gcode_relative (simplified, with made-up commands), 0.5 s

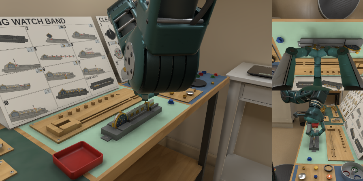R 214 -363 54, 0 0 -100, 77 64 0, 0, tips 0 -8 136, 6 4 136, -6 3 136. Base. Camera 88 206 295, 25 -90 -35, -96 -28 3

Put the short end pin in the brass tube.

G91 G1 X0.0 Y-0.3 Z-5.2 A0.0 B0.0 C0.0 S0.1
